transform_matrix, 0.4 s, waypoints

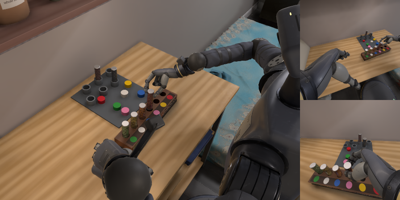R 501 -145 145, 12 66 -74, 98 -18 0, 23, tips 15 27 124, 24 65 125, 6 65 125, -10 42 58, -22 41 52. L 333 285 363, -12 -50 -86, -99 10 8, 96, tips 15 12 123, 21 -106 124, 4 -106 125, -13 -107 122, -28 -104 102. Base. Camera 144 569 907, 32 -63 -71, -87 -50 5
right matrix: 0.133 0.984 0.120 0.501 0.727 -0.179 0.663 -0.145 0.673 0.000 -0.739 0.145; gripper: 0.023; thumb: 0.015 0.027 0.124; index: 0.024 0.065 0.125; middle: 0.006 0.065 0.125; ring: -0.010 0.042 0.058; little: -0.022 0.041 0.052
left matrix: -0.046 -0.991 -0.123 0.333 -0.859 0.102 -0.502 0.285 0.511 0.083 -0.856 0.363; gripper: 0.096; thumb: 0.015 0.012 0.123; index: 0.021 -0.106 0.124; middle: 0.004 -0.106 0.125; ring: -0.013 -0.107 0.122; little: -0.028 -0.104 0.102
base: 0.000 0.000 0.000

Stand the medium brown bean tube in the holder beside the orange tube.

right matrix: 0.137 0.984 0.115 0.502 0.731 -0.179 0.659 -0.145 0.669 -0.006 -0.743 0.118; gripper: 0.008; thumb: 0.017 0.034 0.123; index: 0.023 0.062 0.124; middle: 0.006 0.062 0.124; ring: -0.011 0.042 0.057; little: -0.021 0.041 0.053
left matrix: -0.046 -0.991 -0.123 0.334 -0.858 0.102 -0.503 0.286 0.511 0.083 -0.856 0.363
